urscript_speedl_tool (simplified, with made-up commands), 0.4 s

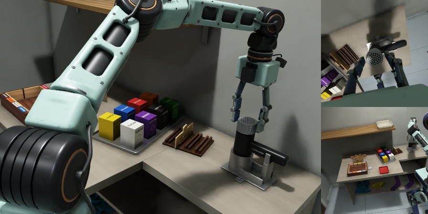R 273 385 802, 0 100 1, 65 0 -76, 72. Base. Camera 556, 2 41 91, 100 -5 0

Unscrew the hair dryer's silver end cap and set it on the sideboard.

speedl(in_tool([0.001, 0.002, 0.008, -0.03, -0.02, 0.01]), a=5)
rq_move(196)
set_base([0.000, 0.000, 0.000])
